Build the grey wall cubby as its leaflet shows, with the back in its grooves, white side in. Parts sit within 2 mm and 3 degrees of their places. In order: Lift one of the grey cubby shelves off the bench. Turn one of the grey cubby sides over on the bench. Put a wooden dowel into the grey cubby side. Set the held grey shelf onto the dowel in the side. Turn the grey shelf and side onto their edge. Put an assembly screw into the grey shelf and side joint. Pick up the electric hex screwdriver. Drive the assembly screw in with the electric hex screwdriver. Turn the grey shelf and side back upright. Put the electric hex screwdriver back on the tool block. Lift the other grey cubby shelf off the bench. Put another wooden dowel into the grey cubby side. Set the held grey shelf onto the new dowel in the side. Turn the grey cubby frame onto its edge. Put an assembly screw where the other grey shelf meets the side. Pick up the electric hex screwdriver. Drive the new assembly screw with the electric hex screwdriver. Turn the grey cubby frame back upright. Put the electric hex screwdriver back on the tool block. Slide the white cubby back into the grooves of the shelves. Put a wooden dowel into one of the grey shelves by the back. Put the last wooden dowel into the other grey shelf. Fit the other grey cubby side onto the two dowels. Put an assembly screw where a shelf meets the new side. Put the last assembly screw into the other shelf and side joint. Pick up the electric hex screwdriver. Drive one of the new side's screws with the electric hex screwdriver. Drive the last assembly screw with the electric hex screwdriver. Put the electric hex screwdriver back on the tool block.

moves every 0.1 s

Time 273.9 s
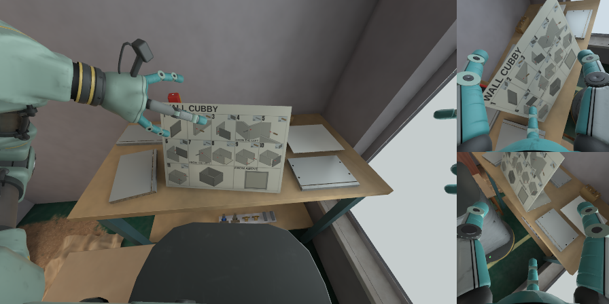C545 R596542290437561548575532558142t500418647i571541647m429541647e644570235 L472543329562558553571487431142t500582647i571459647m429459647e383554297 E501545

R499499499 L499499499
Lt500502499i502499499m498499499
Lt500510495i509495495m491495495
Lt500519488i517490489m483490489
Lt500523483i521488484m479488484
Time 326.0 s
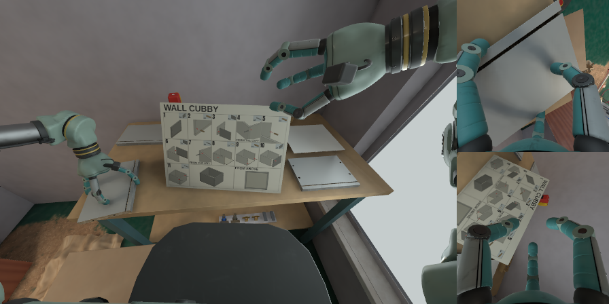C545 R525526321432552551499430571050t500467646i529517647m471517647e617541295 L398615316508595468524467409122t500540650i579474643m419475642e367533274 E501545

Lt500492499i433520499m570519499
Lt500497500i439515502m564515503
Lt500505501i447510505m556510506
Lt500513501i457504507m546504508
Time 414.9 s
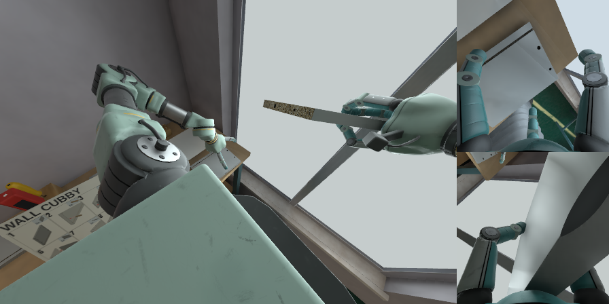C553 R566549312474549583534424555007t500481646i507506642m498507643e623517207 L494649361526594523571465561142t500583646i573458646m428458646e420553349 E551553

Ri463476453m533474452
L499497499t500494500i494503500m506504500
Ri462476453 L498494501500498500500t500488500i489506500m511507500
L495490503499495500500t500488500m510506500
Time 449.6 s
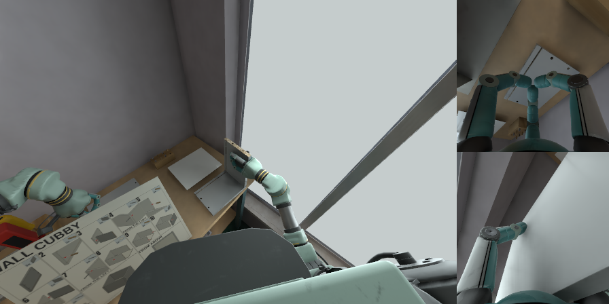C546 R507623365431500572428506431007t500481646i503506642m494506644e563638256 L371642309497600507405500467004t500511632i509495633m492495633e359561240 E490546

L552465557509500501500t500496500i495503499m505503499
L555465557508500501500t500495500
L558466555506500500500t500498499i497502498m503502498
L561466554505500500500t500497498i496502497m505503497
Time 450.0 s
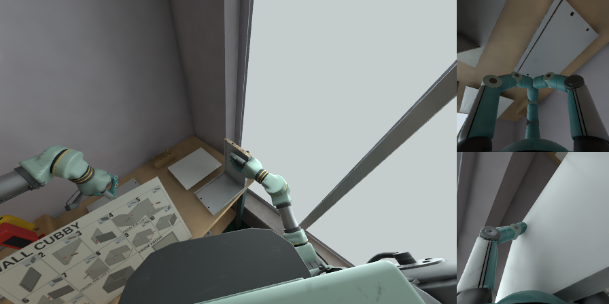C546 R507623365431500572428506431007t500481646i503507642m494506644e563638256 L385634324497599515405502468000t500508634i507496634m493496634e362561253 E490546

L563466552i495503496m505503496e527492560
L565467549502500499500e530490559
L567467546t500497498i495502497
L569468544501501499500
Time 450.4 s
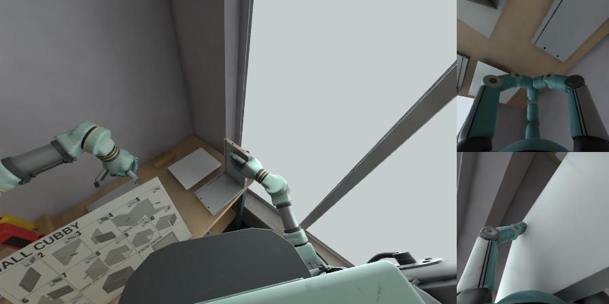C546 R507622365431500572428506431007t500481646i503507642m494506644e563638256 L403624339497598519405503468000t500508633i507497634m494496634e371559271 E490546

L571469541500501499500
L572470539
L574471535499501498500
L575472532498502498500
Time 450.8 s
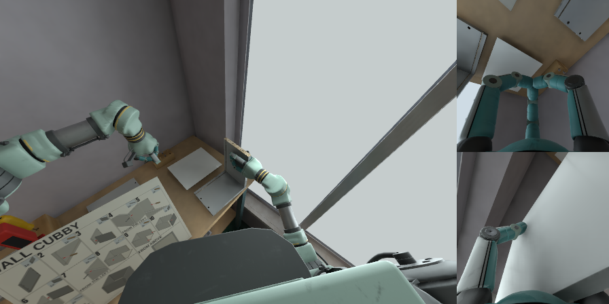C546 R507622365431500572428506431007t500481646i503507642m494506644e563638256 L427614353498598518405504468000t500508633i507496634m494496634e384555287 E490546

L577473529498502498500
L578474527497503499500
L579476524497503499500
L580478521496503499500
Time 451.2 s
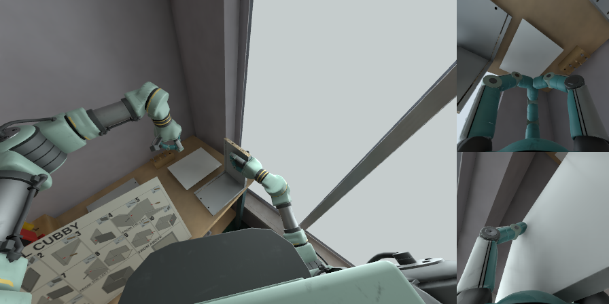C546 R507622365431500572428506431007t500481646i503507642m494506644e563638255 L447607360501599516405505470000t500508633i507496634m494496634e402550301 E490546

L581481516496503499500
L582484513495504500500
L582488510495504500500
L582492507495504500500
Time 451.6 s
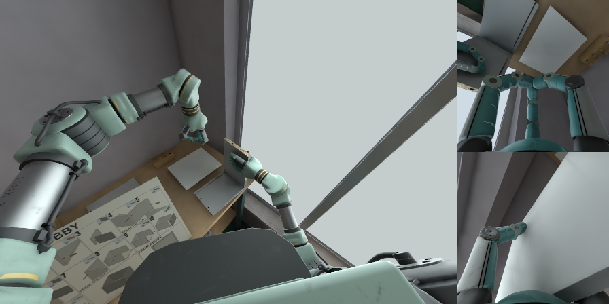C546 R507622365431500572428506431007t500481646i503507642m494506644e563638255 L474601366502599510404504474000t500508633i507496634m494496634e424546310 E490546

L580497503494504501500
L577502500494504501500
L569509498494504501500
L558515497495503501500
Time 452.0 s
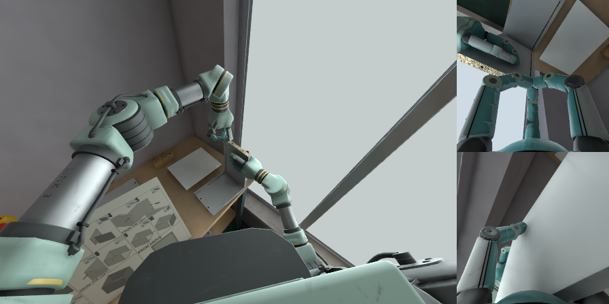C546 R506622365431500572428506431007t500481646i503507642m494506644e562638255 L497601366501600504403502478000t500508633i507496634m494496634e449544313 E490546

L541521497496502501500
L525524498
L512523500
L504521500
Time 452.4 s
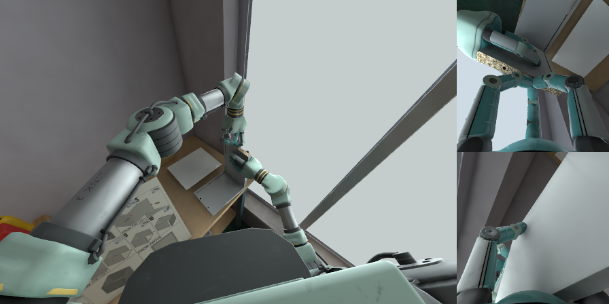C546 R506622365431500572428506431007t500481646i503507642m494506644e562638255 L507607366500600500402500479000t500508633i507496634m494496634e463548311 E490546

L500518500
L500518499500501500500t500492495i489505492m511506492
L499518500t500482486i477512477m523513477
Lt500475477i469516462m530517461
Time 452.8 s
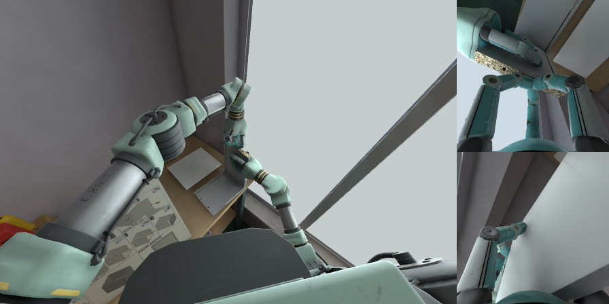C546 R507624365431500572428505431007t500481646i503506642m494506644e562638256 L508610366500600501402500480000t500507631i506497631m495497631e464550312 E490546

L499511499t500475476i469517459m531518459
L499505499i469517460m531518460
L499496499
L500488499
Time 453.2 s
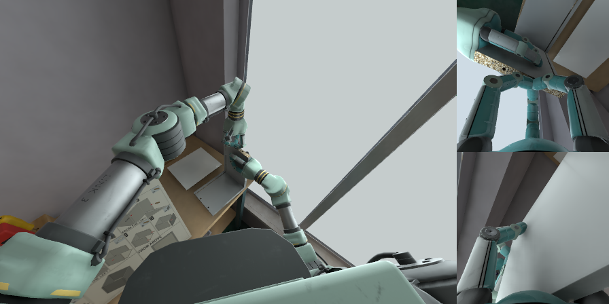C546 R506624365431500572428505431007t500481646i503507642m494506644e562638255 L508610366500600500402500480000t500506631i506497632m495497632e464549311 E490546

L500483499
L500480498i469517458m530518458
L499484497
hold
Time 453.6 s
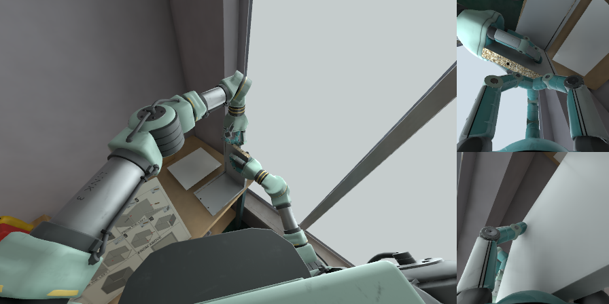C546 R506624364431500572428505431007t500481646i503507642m494506644e562638255 L508605365500600500402500480000t500506631i506497632m495497632e464546311 E490546

hold
L499498499
hold
Lt500478478i471515464m528516464
R500506498498500499500 L499498499t500481482i474513470m525514470
R498504497496501498500 L498494500501502500500t500485486i478511477m522512477
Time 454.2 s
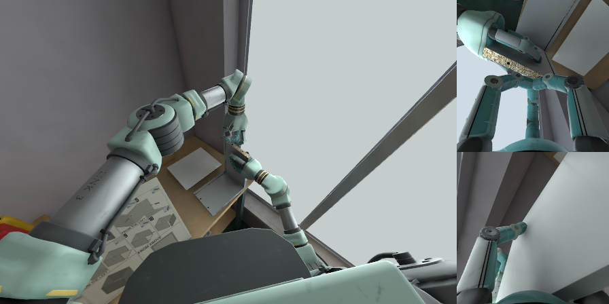C546 R506624364431500572428505431007t500481646i503507642m494506644e562638254 L508604365500600500402500480000t500506631i506497632m495497632e464546311 E490546

R494502496494503496500e492500498 L498487501503505500500t500489489i482508482m518509482
R489498494491507494500e478501496 L496475504506509500500t500493493i486505488m513506488
R484494493488510491500 L495464506508513500500t500497496i491502493m508503493
R482492493486512490500 L492453508511517499500t500501499i497499498m503499498
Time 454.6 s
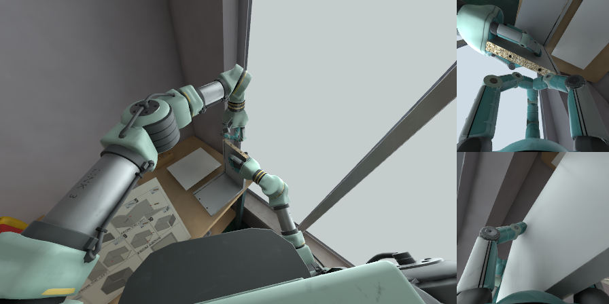C546 R504623363434508575425504434007t500481646i503506642m494506644e557639253 L507599367500600504401500487000t500507631i506497632m495497632e460542311 E490546

R487493495488511492500 L491446508512519498500t500502500i499499499m501499499
R493495497 L492455506511516498500i499499499m501499499
L495470503
Lt500497498i495502496m504501496
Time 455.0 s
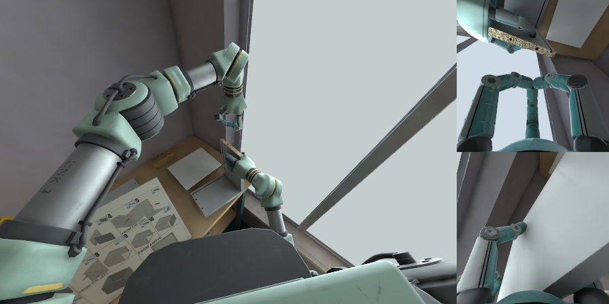C546 R502622362442518580419503441007t500481646i503506642m495506644e548639252 L506586370503599515400503504001t500509631i507496632m494496632e455534311 E490546

L500495500t500504501i502498501m497497501
Lt500500501i500499501m500499501
Lm499499501
Lt500499501m501500501
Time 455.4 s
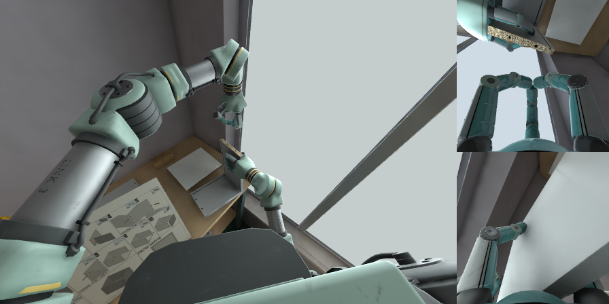C546 R501622362442518580419503441007t500481646i503507642m495506644e547639251 L506585370503599516400503506003t500510632i508495633m493494632e454534310 E490546

Lt500498501i498501500
Lt500497500m502501500
L498499498i502499500
Lt500492493i489506489m511506489
Lt500483484i477513473m522512474
Lt500478477i471516462m527515462
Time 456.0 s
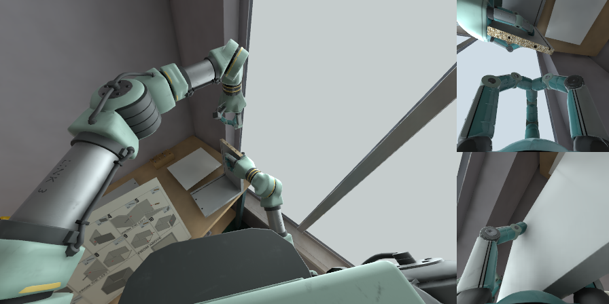C546 R501622362442518580419503441007t500481646i503507642m495506644e548639251 L506585370503599516400503506000t500505630i506496631m495495630e454534311 E490546

Lt500483484i476513472m523513473
Lt500487488i479511479m519511479
Lt500490491i483509484m515509484
R501500498 Lt500494495i488506490m511506490
R503501498500499500500 Lt500498497i493503494m506503494
R506502498501497501500 Lt500502500i498500499m501500499
R510503499504495504500 Lt500504501i501499500m498498500
R512505499505494505500 L500499498m498499501
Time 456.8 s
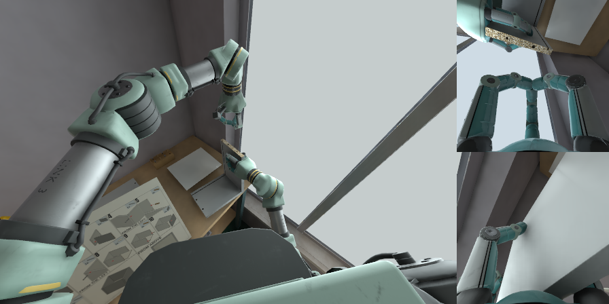C546 R503622362440516579421503439007t500481646i503507642m495506644e551639251 L505585370503599516400503506000t500508630i507495631m494494630e454534311 E490546

R513505500505494505500
R510504500504496504500 Lt500492495i490506491m510505492
R506503500502497502500 Lt500482485i478512476m521512476
Lt500476477i472515462m527515462
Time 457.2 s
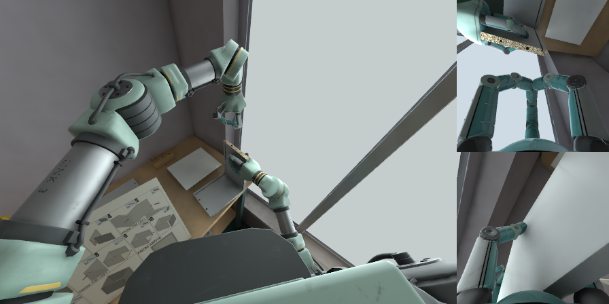C546 R505623362436508576424503436007t500481646i503507642m495506644e559639251 L505585370503599516400502506000t500507630i506496629m494495630e454534311 E490546

Lt500480482i475513469m525513468
Lt500484486i478511475m522511475
R499500500 Lt500488489i481509481m518510480
Lt500492492i485507486m514507485
R499501500t500528483i474482475m528482473 Lt500496495i489504491m510505491
Rt500505498i495496497m506496497 Lt500499498i494501496m505502495
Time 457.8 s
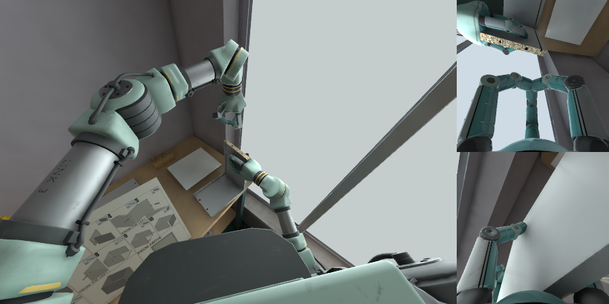C546 R506623362435507576424503435007t500481646i503507642m495506644e560639251 L505585370503599516400503506000t500505629i507496629m495495629e454534311 E490546

R499500500t500499500i501500500m499500500 Lt500503501i499498500m500498500
Rt500497500i502501500m498501500 Lt500505502i502496502m498497502
Rt500497499i502501499m498501499 Lt500504502
Rt500494500i508503501m493503500 Lt500499500i498499499m502500499
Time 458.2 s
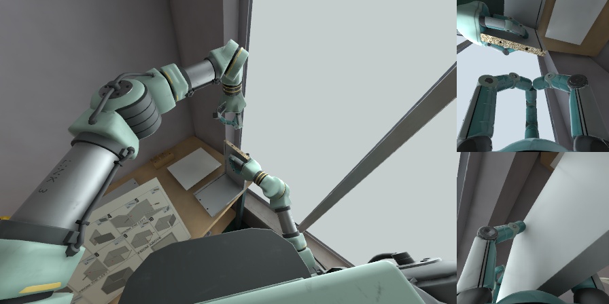C546 R506624362435508576424503435013t500478646i506509643m492508645e560639251 L506585370503599516400502506004t500510630i508493630m493492631e454534311 E490546

Rt500485500i521509502m483508501 Lt500487491i484509485m516510484
Rt500489501i526510503m480509502 Lt500478481i474516469m526516468
Rt500495500i517506502m485506502 Lt500479480i473516466m526516465
Ri507502501 Lt500483485i476513473m523513473
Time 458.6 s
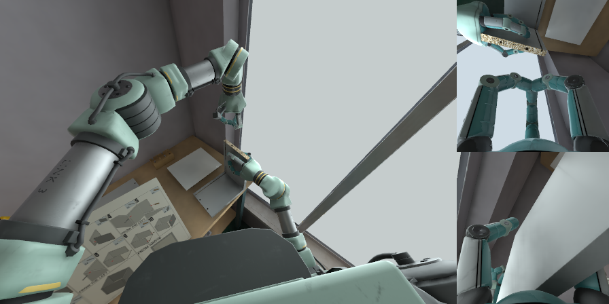C546 R506624362435508576424503435049t500466646i528517646m474516646e560639251 L505585370503599516400503506000t500505628i507495628m495495629e453534311 E490546

Lt500487488i479511479m520511478
Lt500490491i483508484m517509483
Lt500494494i487506489m512506489
Lt500498497i491503494m508503493
Lt500501500i496500498m503500498
Lt500505502i501497502m498497502
hold
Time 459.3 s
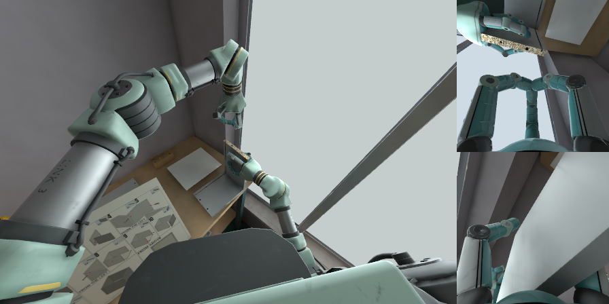C546 R506624362435508576424502435049t500467646i528517646m472516646e560639251 L505585370503599516400503506000t500507629i507495629m494494630e453534311 E490546

Lt500503502i501497502
Lt500492495i489505491m511505490
Lt500481485i478513475m522513474
Lt500476477i473516463m527516462
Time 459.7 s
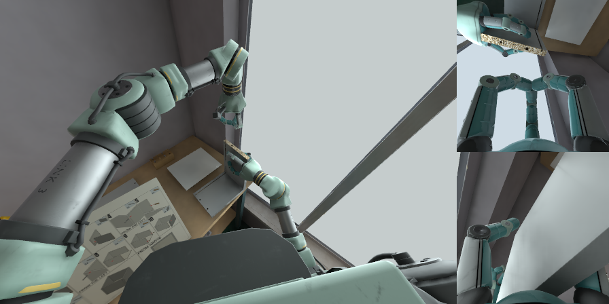C546 R506624362435508576424502435049t500467646i528517646m472516646e560639251 L505585370503599516400503506000t500505629i506495628m494495629e453534311 E490546

Lt500482483i476513471m525513470
Lt500486487i478511477m522511476
Lt500489490i482509482m518509481
Lt500493493i486507487m514507487
Lt500496496i490504492m510504492
Lt500500499i495501497m505501496
R501499496 Lt500504502i500498501m500498501
R505498491 Lt500505503i502497503m498497502
R513497482
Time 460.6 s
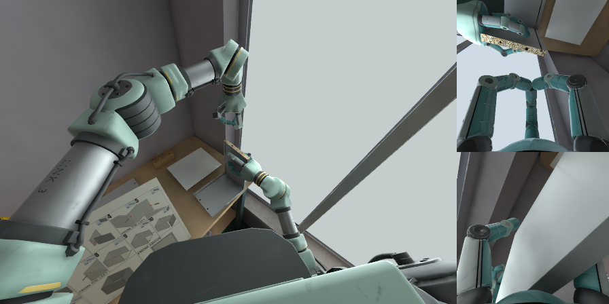C546 R506624361435508576424502435049t500467646i528517646m472516646e560639251 L505585370503599516400503506002t500508630i507494630m493493630e454534311 E490546

R524496471 Lt500498499i497501498m504501497
R532494461 Lt500486489i482510483m518510483
R538494455 Lt500477479i474515466m526515467
R535494456 Lt500479480i474514466m525515467
